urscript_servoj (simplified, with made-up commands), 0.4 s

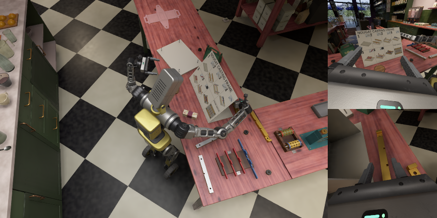R joints 61 41 -41 50 -81 67 -61, 649 -308 1018, 49 62 -61, 79 -62 0, 51. L joints 16 41 55 136 -63 89 -18, 291 270 1281, 60 -79 -11, -79 -57 -23, 110. Torso joints 469. Base. Camera -414 -574 2547, 33 37 -87, 71 -71 -3
right: servoj([1.0706, 0.7186, -0.7168, 0.8731, -1.4110, 1.1757, -1.0694])
right: rq_move(137)
left: servoj([0.2736, 0.7214, 0.9578, 2.3771, -1.1044, 1.5597, -0.3105])
left: rq_move(0)
set_torso([0.469])
set_base([0.000, 0.000, 0.0000])

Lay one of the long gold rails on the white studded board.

right: servoj([1.0636, 0.6843, -0.7218, 0.8270, -1.4143, 1.1542, -1.1024])
set_base([0.000, 0.000, 0.0001])
